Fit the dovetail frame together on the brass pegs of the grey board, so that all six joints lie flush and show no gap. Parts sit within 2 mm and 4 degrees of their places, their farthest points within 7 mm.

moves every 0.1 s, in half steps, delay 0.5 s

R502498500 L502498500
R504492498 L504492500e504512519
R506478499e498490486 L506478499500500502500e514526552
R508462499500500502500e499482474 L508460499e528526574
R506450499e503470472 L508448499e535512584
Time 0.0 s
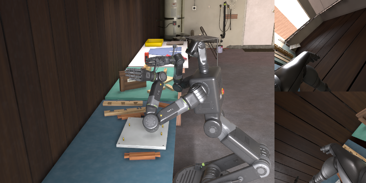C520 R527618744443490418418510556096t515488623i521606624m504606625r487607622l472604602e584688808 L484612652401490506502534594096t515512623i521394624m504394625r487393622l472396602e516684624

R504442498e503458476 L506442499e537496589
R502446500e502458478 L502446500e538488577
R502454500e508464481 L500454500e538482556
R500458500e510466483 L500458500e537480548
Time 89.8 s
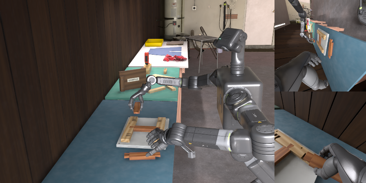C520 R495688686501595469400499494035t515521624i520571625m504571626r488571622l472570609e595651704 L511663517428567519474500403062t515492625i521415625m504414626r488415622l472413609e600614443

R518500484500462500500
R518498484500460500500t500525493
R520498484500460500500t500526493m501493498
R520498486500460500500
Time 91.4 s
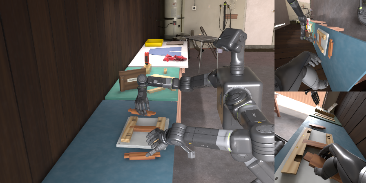C520 R512689673528595489466499406035t515521625i521571625m504571626r488571622l472570609e579650695 L511663517428567519474500403062t515492625i521415625m504414626r488415622l472413609e600615443

R504508498
hold
R500500500
hold
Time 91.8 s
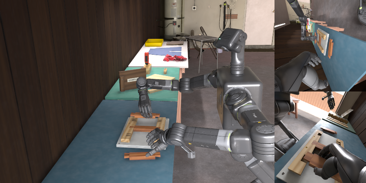C520 R519693668530595495487499401035t515521625i521571625m504571626r488571622l472570609e580653695 L511663517428567519474500403062t515492625i521415625m504414626r488415622l472413609e600615443

hold
hold
hold
hold
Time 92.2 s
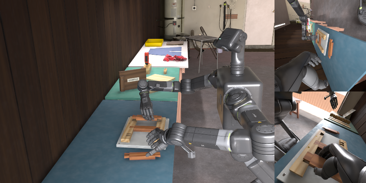C520 R520695668530595495487499401035t515521625i521571625m504571626r488571622l472570609e581653695 L511663517428567519474500403062t515492625i521415625m504414626r488415622l472413609e600615443

R500498500500498498500
R500500502499498494500
R500502500
R500506500
R500504500
R498502502
R498502502502500504500
R502506500501500506500
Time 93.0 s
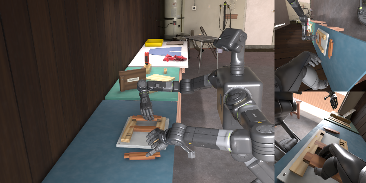C520 R520695668532594495488499401035t515521625i521571625m504571626r488571622l472570609e579653694 L511663517428567519474500403062t515492625i521415625m504414626r488415622l472413609e600615443

R504508500501500506500
R504508500500500504500
R502508502500500504500
hold
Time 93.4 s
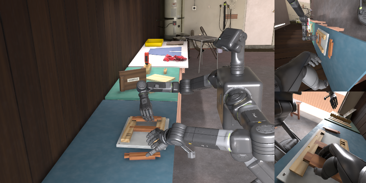C520 R519696668532594495488499401035t515521625i521571625m504571626r488571622l472570609e579654694 L511663517428567519474500403062t515492625i521415625m504414626r488415622l472413609e600615443

hold
hold
hold
hold
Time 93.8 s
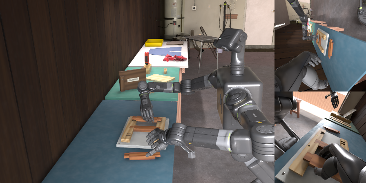C520 R520698668529596495488499401035t516521624i521571626m504571626r488571622l473570609e581655695 L511663517428567519474500403062t515492625i521415625m504414626r488415622l472413609e600615443

hold
R500502502499500494500
R498504502499500490500
R498506502
R500508502
R500512502
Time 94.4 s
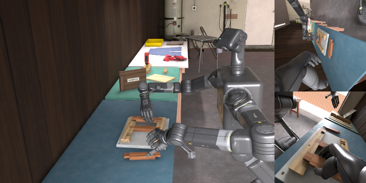C520 R520698668528596495488499401035t516521624i521571626m504571626r488571622l473570609e581655695 L511663517428567519474500403062t515492625i521415625m504414626r488415622l472413609e600615443

R500514502t501527492i500485496r500496498
R500516500
R502520500
R502526502t499528492m500492498r500497499
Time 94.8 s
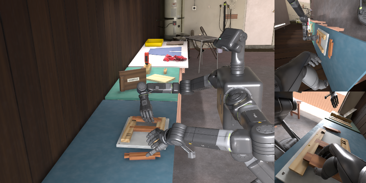C520 R520699668532595495488499401035t516521624i521571626m504571625r488571622l473570609e579655693 L511663517428567519474500403062t515492625i521415625m504414626r488415622l472413609e600614443

R502528502t499531491i499485496l500499500
Rt499532490i499484496r500498500
R502516502
hold
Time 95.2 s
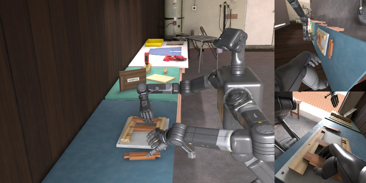C520 R519700668532595495488499401035t517520624i522571625m505571625r488570621l473570609e579655693 L511663516428567519474500403062t515492625i521415625m504414626r488415622l472413609e600614443

Rt499531491
hold
hold
R502510502
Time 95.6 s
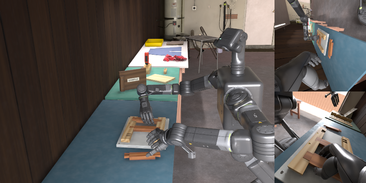C520 R519702668531595495488499401035t517521624i521571625m504571625r488570620l473570609e579656692 L511663516428567519474500403062t515492625i521415625m504414626r488415622l472413609e600615443

R502506502
R502502502t499530491i499485496
R502500500
R502500500500498498500
R500500498
R500500498500498500500t499529491
R500500498500498500500
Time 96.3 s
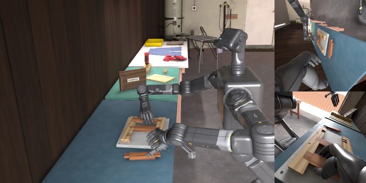C520 R519702668531595495488499401035t516521624i521571625m504571625r488570620l473570609e579656692 L511663517428567519474500403062t515492625i521415625m504414626r488415622l472413609e600615443

hold
hold
hold
hold
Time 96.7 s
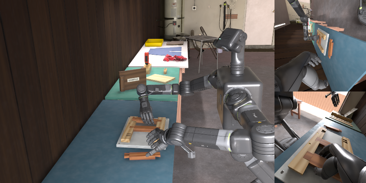C520 R519702668532595495489499401035t516520624i521571625m504571625r488570621l472569609e579656692 L511663517428567519474500403062t515492625i521415625m504414626r488415622l472413609e600615443

hold
R502500500500502500500t499515497i500492499m500496499r500499500
R502500502t500501500i500499500m500499500r500499500
R502500502500502498500t500499500i500501500m500501500r500501500l500501500
Rt500499500i500502500m500502500r500502500l500502500
R498496504t500499500i500502500m500503500r500503500l500503500
R491494505t500498500i500503500m500503500r500504500l500504500
R479490506t500495500i500506500m500506500r500507501l500510500
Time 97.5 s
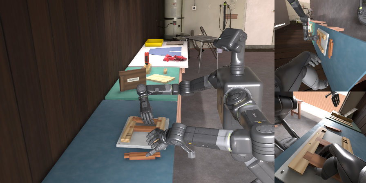C520 R520702668532595495488499401036t516520624i521571625m504571626r488570621l473569609e579656692 L511663517428567519474500403062t515492625i521415625m504414626r488415622l472413609e600615443

R469488505t499496500
R459490506t499498500i500503500
R457492509t499506500i500496500m500496500r500497500l500497500
R463494508t500507500i500490500m500490500r500490500l500491500
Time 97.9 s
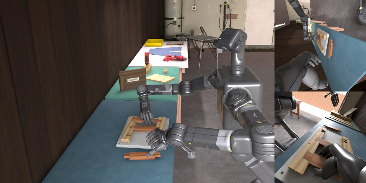C520 R519702668533594495488499401041t516518625i521574626m504574626r488573621l473572609e578655692 L511663517428567519474500403062t515492625i521415625m504414626r488415622l472413609e600615443

R473496505i500489500m500494500r500493500l500490500
R488498503t500505500i500494500m500494500r500495500l500496500
Rt500509498i500496499m500497499r500496500l500496500
Rt501527493i499488497m500493498r500495500
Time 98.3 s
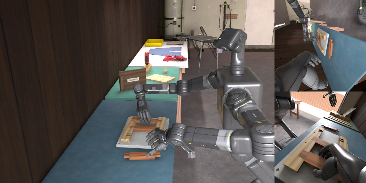C520 R512700669533594495488499401050t515514625i521579626m504579626r487579622l473581609e569651686 L511663517428567519474500403062t515492625i521415625m504414626r488415622l472413609e600615443

Rt503541485i499480494m500489496r500495499
Rt503540485i499479494r501493498l500498499
Ri499478493m501487495l500497499
Rt502536487i499479494m501488496r501494498
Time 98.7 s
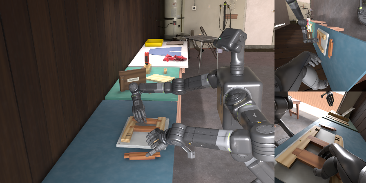C520 R507699670533594495488499401038t516519625i521572626m504572626r487571622l473572609e565649683 L511663517428567519474500403062t515492625i521415625m504414626r488415622l472413609e600614443

Rt502533489i500481495m501489497l501498500
Rt501530491i500483496m500491497r500495499
Rt501527492i500485496r500496499
Rt500524494i499487497m500492498r500497499l500499500
Rt500522495i499488497m500493498
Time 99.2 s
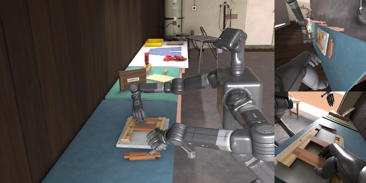C520 R507699670533594495488499401035t516521625i521571626m504571626r488570622l472569609e565649683 L511663517428567519474500403062t515492625i521415625m504414626r488415622l472413609e600615443

Rt500521495
R500500500t499520495i500489497
R500500498500500502500t500522494i500488497
R500500498500498502500t500526493i500487497m501492498
R498500496t500530491i500485496m501492497
R499502494500498500500t501532490i499484496m500491497l500499500
R499502494i499484496r500497499
R499502492498498500500l500499500
R499504492498498500500t500532490
hold
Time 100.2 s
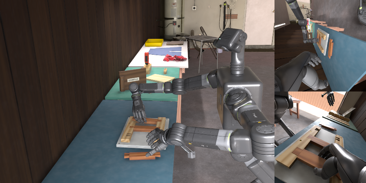C520 R507700670532595495489499401036t516520624i521571625m504571626r487570621l472569609e565649683 L511663517428567519474500403062t515492625i521415625m504414626r488415622l472413609e600615443

Rt500531491i500486497m501493498l500499500
Rt500530492i500487497m501494498
Rt499529492r500499500
Rt499528492i500488497l500499500
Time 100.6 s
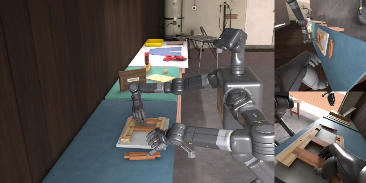C520 R507700669533594496490499401035t516520625i521570625m504570625r487569621l472568609e564649682 L511663517428567519474500403062t515492625i521415625m504414626r488415622l472413609e600614443

Rt498527493m500495499
Rt498526493i499489497
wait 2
R499504492
R499502490498498500500t499529492i500488497m500495498
R497502490498496500500t499530492r501498500l500499500
R497502488m500495498
Rt498531491r500498500l500498500
R498504486t498532491
R498504486498498502500
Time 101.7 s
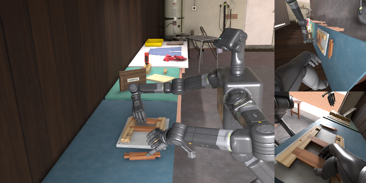C520 R507700669533594496490499401036t516518625i521569625m504569625r487569621l472567609e564649682 L511663517428567519474500403062t515492625i521415625m504414626r488415622l472413609e600615443

hold
hold
L498500498
hold
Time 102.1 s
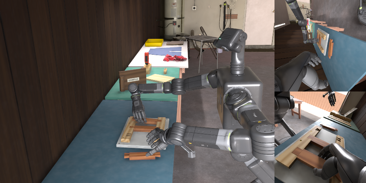C520 R507700669533594496491499400036t516518625i521569625m504568625r488568621l472566609e564648681 L511663517428567519474500403062t515492625i521415625m504414626r488415622l472413609e600615443

Rt497532491m500497499r500498500
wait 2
R498504486
R498504484498498500500
R496504481i500491498m501497500r500498499l500501500
R496506479498496502500t502533492i499488497m500494499r500497499
R496506479t502533491m500495498
R496508479m500496498
R498508482496498500500t500532493i500491498l500499500
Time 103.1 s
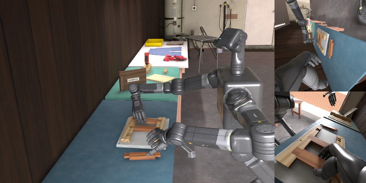C520 R507700669533594497491500400036t516517625i521568625m504568625r487567621l472565609e564649681 L511663517428567519474500403062t515492625i521415625m504414626r488415622l472413609e600615443

R498506482t500532493i500493498
Ri500493498
Rm500499500
Rt499532493l500501500
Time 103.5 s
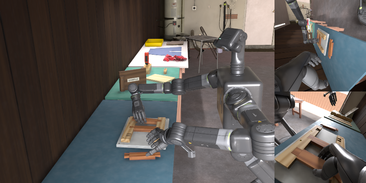C520 R507700668532595498492500400036t517515625i521566625m504565624r487564621l473566609e564649681 L511663517428567519474500403062t515492625i521415625m504414626r488415622l472413609e600615443

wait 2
R501502492i500494498
R502498500496504502500t499531493l500499500
R506496505498506500500
R507494507498506500500i500491498m500497499
R510494505t501530493i499488497m500494498r501497499
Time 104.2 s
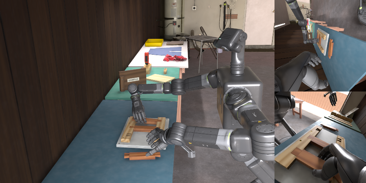C520 R507700668533594498493500400036t518513625i521565624m504564624r487564620l473566609e563649681 L511663517428567519474500403062t515492625i521415625m504414626r488415622l472413609e600615443

R512496503t502529493i499487496e514500516
R512498501
R512498499t503527494
R510500497
